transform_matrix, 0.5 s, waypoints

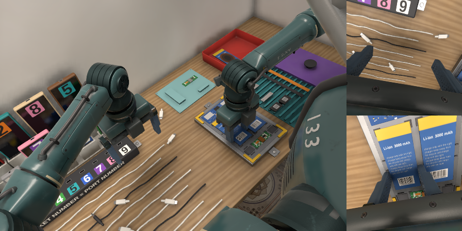R 357 -102 26, 0 0 -100, 0 -100 0, 49. L 459 144 128, 0 0 -100, 0 -100 0, 110. Base. Camera 64 247 655, 57 -32 -76, -63 -76 -16
right matrix: 1.000 -0.002 -0.001 0.357 -0.002 -1.000 0.002 -0.102 -0.001 -0.002 -1.000 0.026; gripper: 0.049
left matrix: 1.000 0.000 0.000 0.459 0.000 -1.000 0.000 0.144 0.000 0.000 -1.000 0.128; gripper: 0.110
base: 0.000 0.000 0.000

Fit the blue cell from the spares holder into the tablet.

right matrix: 1.000 0.004 -0.004 0.357 0.004 -1.000 0.000 -0.103 -0.004 0.000 -1.000 0.023; gripper: 0.046
